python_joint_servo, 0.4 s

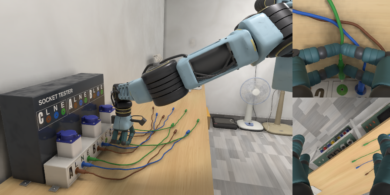R joints 146 69 -121 128 118 -97 -35, 345 -250 358, 0 0 -100, 0 100 0, 112, tips 19 -66 131, 19 66 131, -19 66 131, -19 -66 131. L joints 46 52 -60 70 67 -76 -38, 509 389 12, 0 0 -100, -61 79 0, 0, tips 19 5 108, 19 -7 109, -19 -10 108, -19 11 107. Torso joints 751. Base. Camera -161 770 416, 78 -57 -26, -59 -81 0
right.servo_j([2.543, 1.199, -2.106, 2.228, 2.059, -1.685, -0.606])
right.gripper.move(0.112)
right.move_thumb(0.019, -0.066, 0.131)
right.move_index(0.019, 0.066, 0.131)
right.move_middle(-0.019, 0.066, 0.131)
right.move_ring(-0.019, -0.066, 0.131)
left.servo_j([0.807, 0.901, -1.045, 1.227, 1.175, -1.319, -0.657])
left.gripper.move(0.000)
left.move_thumb(0.019, 0.005, 0.108)
left.move_index(0.019, -0.007, 0.109)
left.move_middle(-0.019, -0.010, 0.108)
left.move_ring(-0.019, 0.011, 0.107)
torso.move(0.751)
base.move(0.000, 0.000, 0.000)

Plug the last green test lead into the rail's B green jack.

left.servo_j([0.850, 0.853, -1.038, 1.103, 1.189, -1.332, -0.754])
left.move_thumb(0.019, -0.003, 0.102)
left.move_index(0.019, 0.007, 0.098)
left.move_middle(-0.019, 0.002, 0.098)
left.move_ring(-0.019, -0.001, 0.098)
